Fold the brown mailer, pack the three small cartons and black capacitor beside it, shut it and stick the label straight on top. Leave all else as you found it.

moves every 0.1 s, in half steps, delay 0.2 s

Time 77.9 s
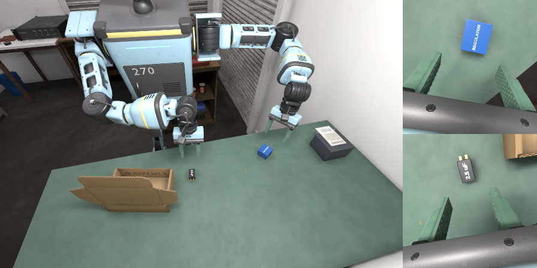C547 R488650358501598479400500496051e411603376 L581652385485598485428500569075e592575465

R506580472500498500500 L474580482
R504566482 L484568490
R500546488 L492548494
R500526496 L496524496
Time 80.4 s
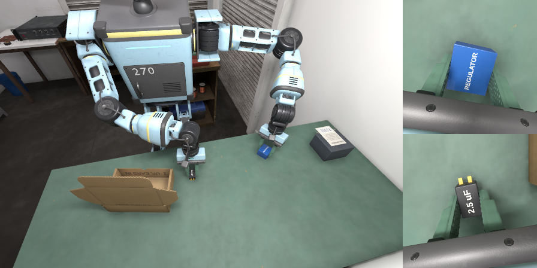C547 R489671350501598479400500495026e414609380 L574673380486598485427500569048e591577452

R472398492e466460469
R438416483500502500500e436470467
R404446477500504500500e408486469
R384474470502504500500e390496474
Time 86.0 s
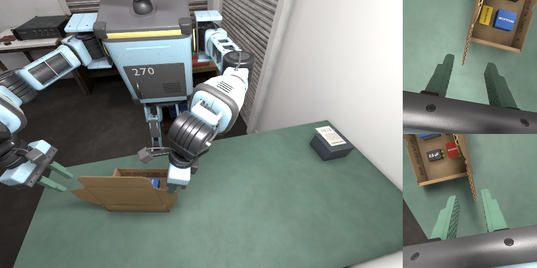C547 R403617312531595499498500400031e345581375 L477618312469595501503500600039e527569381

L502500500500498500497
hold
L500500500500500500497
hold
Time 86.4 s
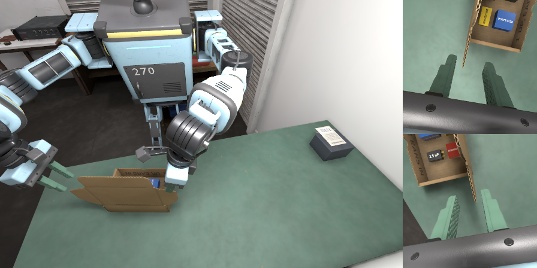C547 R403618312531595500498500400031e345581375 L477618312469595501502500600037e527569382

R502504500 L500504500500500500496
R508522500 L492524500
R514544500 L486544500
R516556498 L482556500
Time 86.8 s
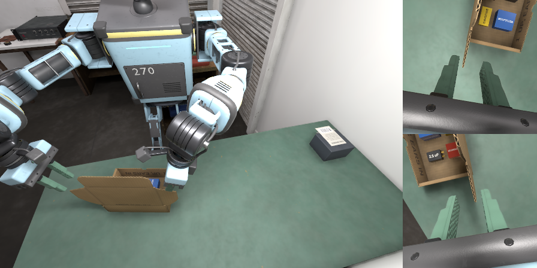C547 R403619312531595499498500400031e345582375 L477620312469595501502500600030e527570381

R516552498500500500469 L484550500500500500470
R512532500 L490530502
hold
L500500500
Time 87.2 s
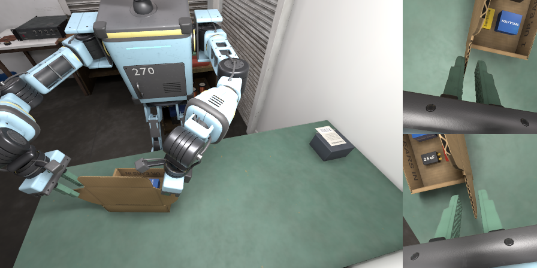C547 R407629312531595500498500400010e347587375 L474630312469595501502500600003e525575381

hold
hold
R500500502500504500500 L500500502500496500500
R500500506500524500500 L498500506500476500500
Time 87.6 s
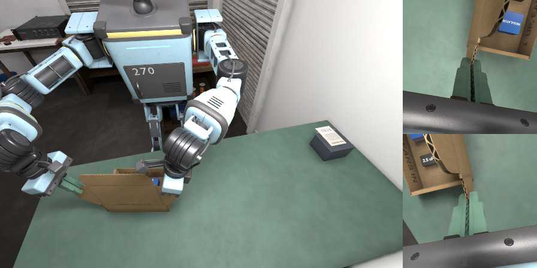C547 R407629312531595499498500400002e347587375 L474630312469595501502500600002e524575381

R502500512500546500500 L498500512500454500500
R504500514500556500500e472498516 L496500516498444500500e548484513
R504500514500558500500 L496500516500442500500e540480513
R506500514500558500500 L494500514500442502500e528482508
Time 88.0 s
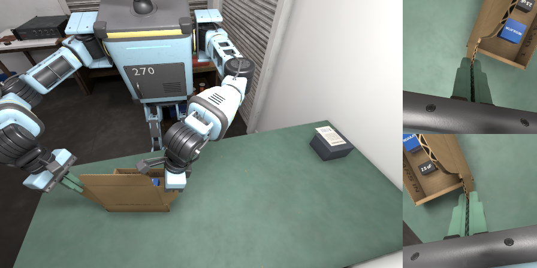C547 R407629314529595490470499405002e342588378 L473630314470595491473501596002e533574383

R508500514500558500500 L492500512500442502500
R510500514500558500500 L490500512500442502500
R512500512500558500500 L490500512498442502500
R512500512498558500500 L488500514498440502500
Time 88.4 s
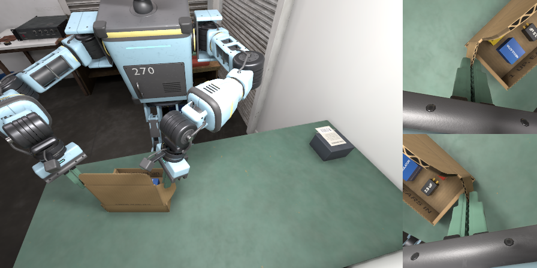C547 R408629317523595478433499426002e339588380 L472630317476595479436501576002e538570385

R514502512498556498500 L488500512498442502500e492478498
R514502512496558498500 L486502512496442502500e486478496
R514502512494558498500 L486502512494442504500e484484496
R516502512494558498500 L486502512494442504500e478490494
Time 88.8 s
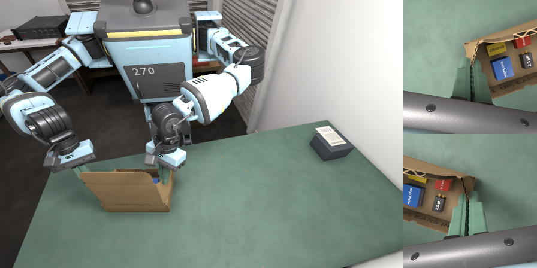C547 R411630319512594467408498461002e341589379 L469631320487594468409502541002e536566384

R516502510492558496500 L486502510492442506500e474492492
R516504510490556496500 L484504510490444506500e472496492
R514506512486552494500 L486504512486448508500e476498494
R510512524474532496500 L492512524474468506500
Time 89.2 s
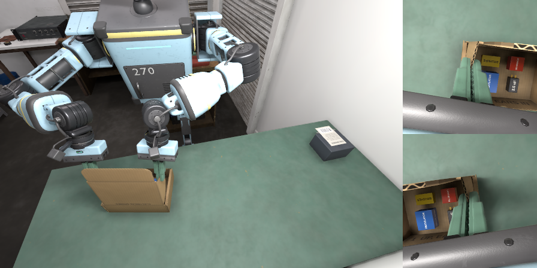C547 R414630321499591459400500504002e346592377 L466631322500591459400500499002e531564383

R503522536460510499500 L497522536460490503500
R499528542452500501500e474530524 L501528542452500501500
R499530542452498503500 L501530542452502499500
R497534536452496503500 L501534534452502499500
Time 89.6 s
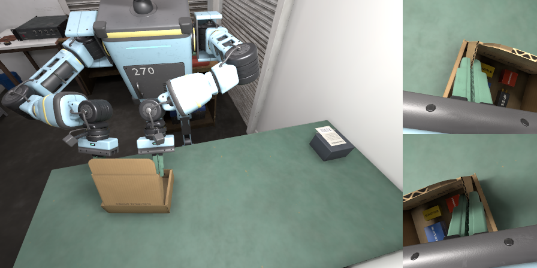C547 R415634328494576436402507517002e343597380 L466635329504576435401494487002e533566383

R498538532450496505500 L502540532452504499500e488554496
R498540528450496505500 L502540528450504497500e476560496
R498542524452496507500 L502542524452504495500
R498544520450496507500 L502544520450506495500e478592506
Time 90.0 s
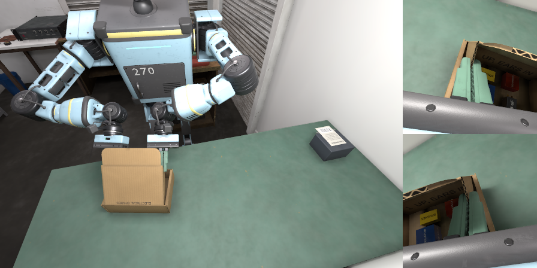C547 R415642336495547412401509511002e341607386 L466643336503547412401492492002e531577382

R498544516454496507500 L502542516454506493518e488602516
R500526510472496506500 L500526512472504496500e494568514
R500508502
L500500500498500500500
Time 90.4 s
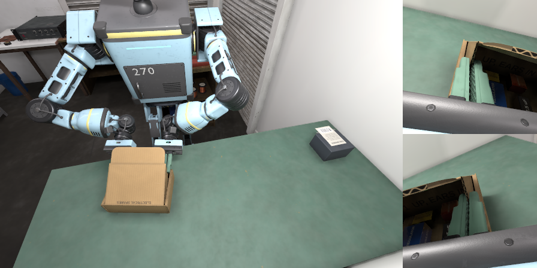C547 R415650339497518402400506505002e344616390 L466651340500518402400494498019e527595385

R500500500498500500500 L502500502
L508498522502502500500e524514512
L517492542504506496500e554524525
L535490543508524488500e593502535
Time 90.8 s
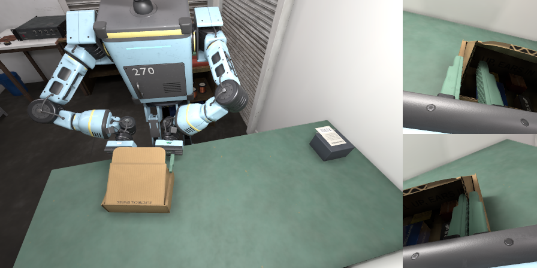C547 R415650339497518402400506504002e344616390 L467651342500518402400494499020e529597386

L548492533510546478500e629472548
L546490521508556474500e637456562
L538490517504558474500e627458574
L526484512494558474500e605468580
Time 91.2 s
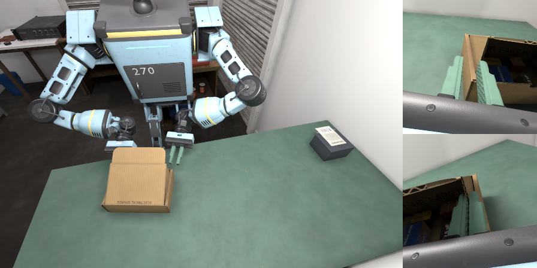C547 R415650339497518402400506504002e343616390 L475649350476526406404506527020e553593396

L516482510486558476520e585484579
L508480506478556478500e567496575
L504484506474554482500e547502559
L500484504474546486500e529508544
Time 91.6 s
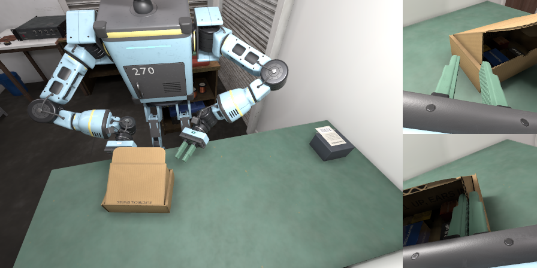C547 R415650339497518402400506504002e344616390 L479645352443525422426526562040e572589412

L498490504478536490500
L496488502478532492500e508500512
L496492502478530492500e500490496
L494490500476530494500e494482482
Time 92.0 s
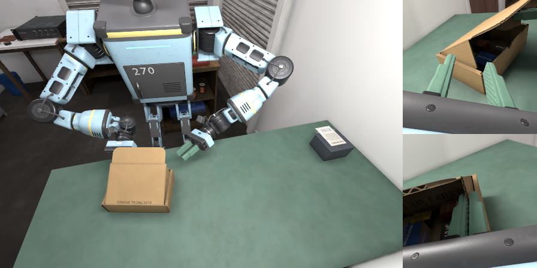C547 R415650339497518402400506504002e344616390 L479642353424518438450544574040e577590419

L492490502476530494500
L488488502472534496500
L484486500464542497500
L482488502460548497500
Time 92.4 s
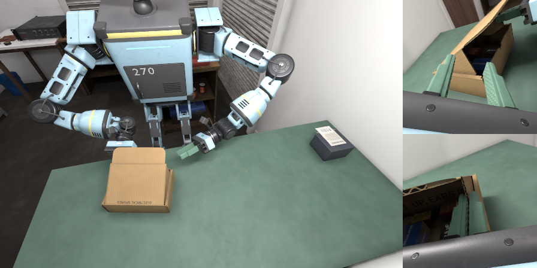C547 R415650339497518402400506504002e344616390 L477640353412511454469560574040e574585413

L480490502458550499500
L470490500460548501500
L456490497462544503500
L444492497470532504500e435502449
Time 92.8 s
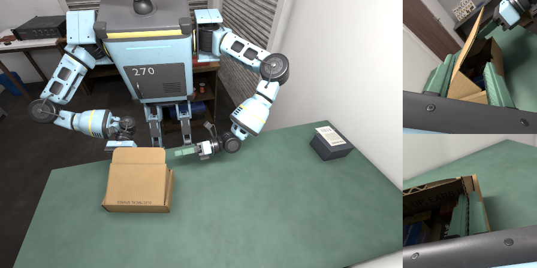C547 R415650339497518402400506504002e344616390 L472638353401502486494581558040e563582401

L438498499486516502500e449502465
L452498501496504500460
L478500502
hold
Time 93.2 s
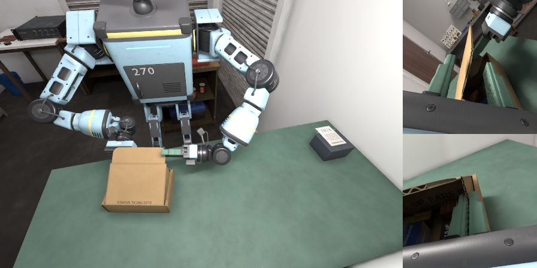C547 R415650339497518402400506504002e344616390 L461636352400500502501588547040e553583393

hold
hold
hold
hold
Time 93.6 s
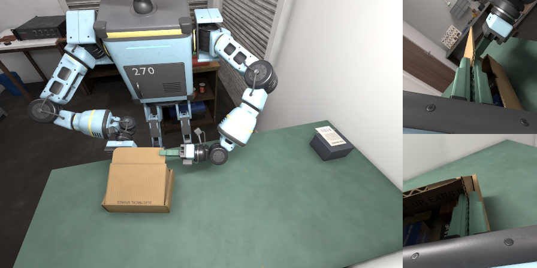C547 R415651339497517402400506504002e344616390 L460636352400500502500588547002e552583393

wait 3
R500498500
hold
hold
R500498500500500500518
hold
R500498500
hold
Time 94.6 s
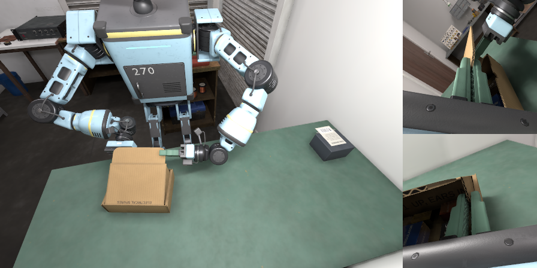C547 R415650339497517402400506504020e344616390 L460636352400500502501588547002e552583393

R496498512500498502500
R487494536502494506500e480490508
R469490546508482502500e444466517
R447488535520468492500e397422534
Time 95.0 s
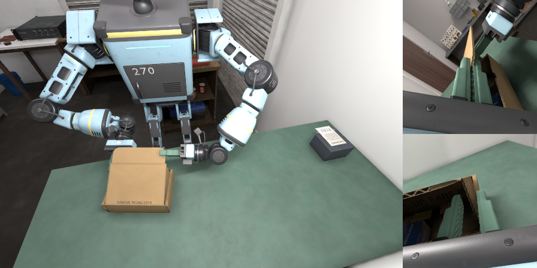C547 R413650343498518402400504502020e342615391 L460636352400500501501588547002e552583393

R440490519532464480500e375398558
R452488503544472473500e395398564
R470488492552484469500e427410551
R486484482554492471500
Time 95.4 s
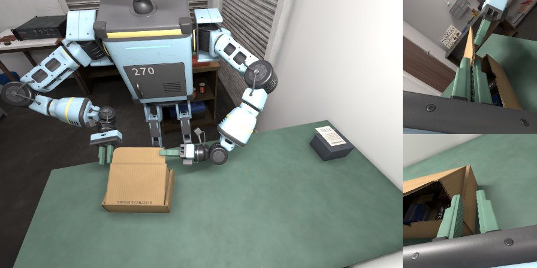C547 R403647348523538410403518482020e319597401 L460636353400500501501588547002e552583393

R496486480552496473540
R502488480548496477540e490446502
R508492482544494481540e498450490
R512492480540492483530
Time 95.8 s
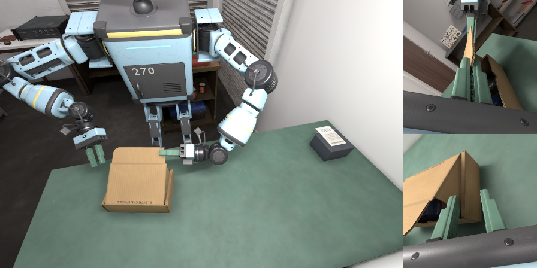C547 R401644343539564434411545491051e313583406 L460636353400500502501588547002e552583393

R514494484534490485500
R516496488528490486500
R516500490524490488500
R516502488522488490500
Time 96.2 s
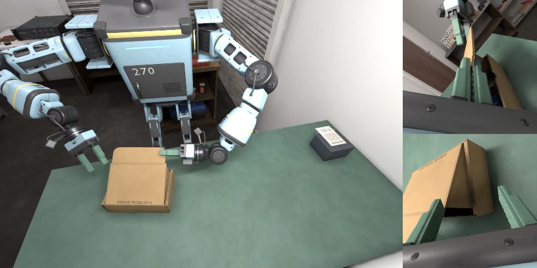C547 R404642340550572451417556496074e314575402 L460636353400500502501588547002e553583393

R516500488522488490500
R520500488522488490500e520492474
R522502488522486490500e518514478
R524502488520484488500e518528478
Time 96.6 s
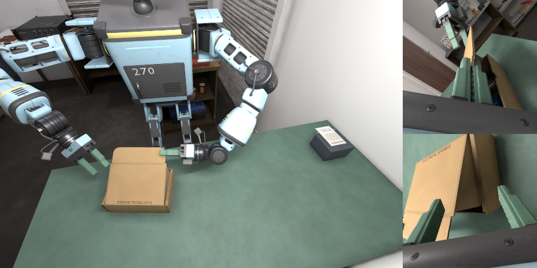C547 R408642337559574468422562499074e319571396 L460636353400500502501588547002e553583393

R526500488520484488500e518534480
R524502490522484488500e522538478
R528498486522482486500
R526502488520484488500
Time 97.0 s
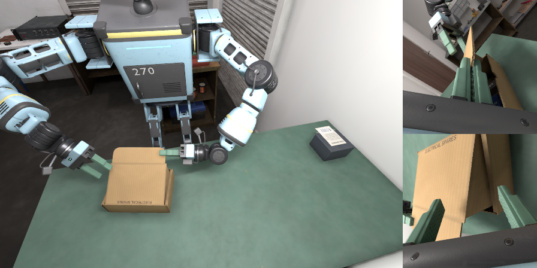C547 R413642334568572487427569500074e323577392 L460636353400500502501588547002e552583393

R516500494510490492500
hold
R500500500500500500500
hold
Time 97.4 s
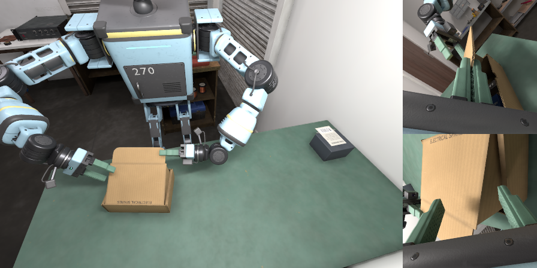C547 R417643333573568499432573501074e327582388 L460636353400500502501588547002e552583393

R506504498
R520516498500502494500
R528528496500502492500
R518532498
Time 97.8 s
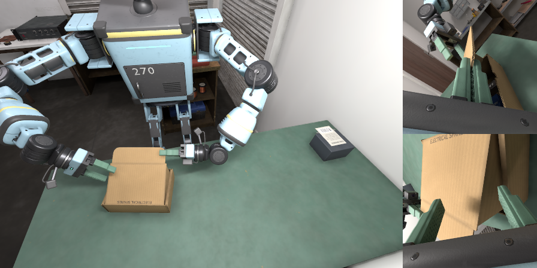C547 R419644333574567498433574501074e328583387 L460636353400500502501588547002e552583393

R506530498500500498500
R502538500
R500548500 L500502500492500500500
R500546500 L500512502468500502500
